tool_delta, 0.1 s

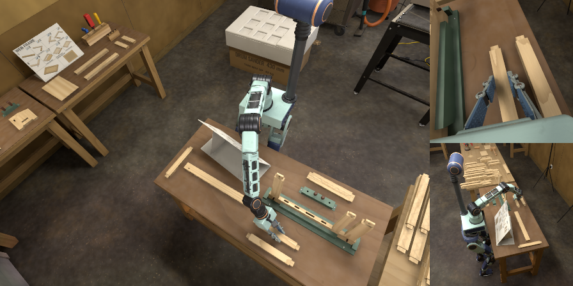R 177 1326 302, 46 82 -34, -58 -1 -81, 33. Base. Camera 1353, -9 83 55, 99 11 0

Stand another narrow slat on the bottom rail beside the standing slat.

R512500484500500500490 B500500500
